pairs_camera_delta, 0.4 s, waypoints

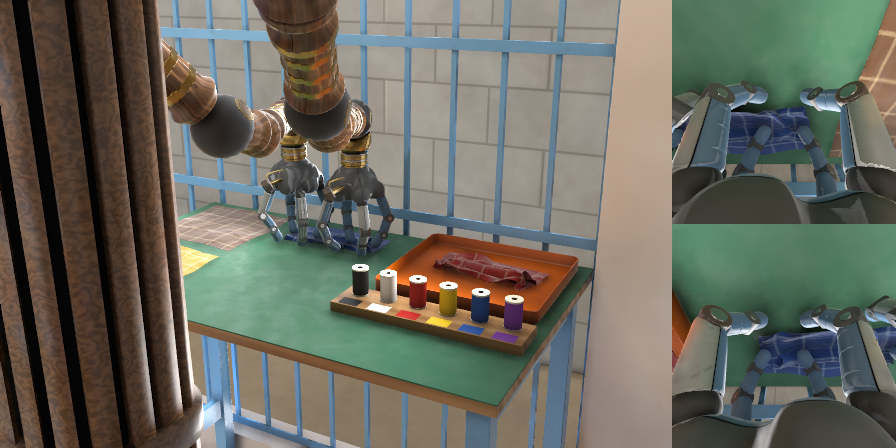R 44 41 1743, 2 94 33, -24 -31 92, 70, tips 0 -45 179, 45 0 179, 0 45 179, -45 0 178. L -91 20 1809, 2 94 33, -97 10 -22, 70, tips 0 44 179, 45 0 179, 0 -45 179, -45 0 179. Base. Camera 618, -2 -94 -33

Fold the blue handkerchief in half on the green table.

R: position x=+6 y=-3 z=+9 rotation rx=+0.1 ry=+0.0 rz=+0.0 grip=+1 index index_x=+1 index_y=+1 index_z=+0 middle middle_x=+0 middle_y=+0 middle_z=+0 ring ring_x=+0 ring_y=+0 ring_z=+0 | L: position x=+6 y=-3 z=+9 rotation rx=+0.1 ry=+0.0 rz=-0.1 grip=-1 thumb thumb_x=+0 thumb_y=+1 thumb_z=+0 index index_x=+0 index_y=+0 index_z=+0 middle middle_x=+0 middle_y=+0 middle_z=+0 ring ring_x=-1 ring_y=+0 ring_z=+0 | base forward=+0 left=+0 turn_left=+0.0
